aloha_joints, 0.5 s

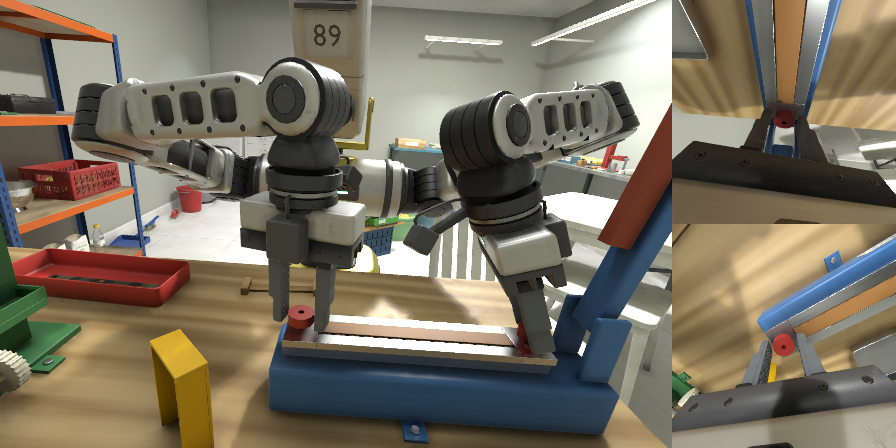R joints 113 13 -93 79 -68 96 -97, 451 -10 97, 0 1 -100, 28 96 1, 36. L joints 131 33 -119 98 -75 100 -47, 449 234 100, 7 41 -91, -98 18 0, 36. Torso joints 220. Base. Camera 742 23 295, -95 -1 -32, -3 100 7
[2.283, 0.583, -2.073, 1.713, -1.311, 1.744, -0.820, 0.33, 1.971, 0.219, -1.624, 1.376, -1.189, 1.669, -1.692, 0.32, 0.220, 0.000, 0.000, 0.000]

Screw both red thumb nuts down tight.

[2.214, 0.465, -2.142, 1.399, -1.079, 1.884, -0.266, 0.00, 1.920, 0.220, -1.555, 1.374, -1.246, 1.716, -2.445, 0.00, 0.220, 0.000, 0.000, 0.000]
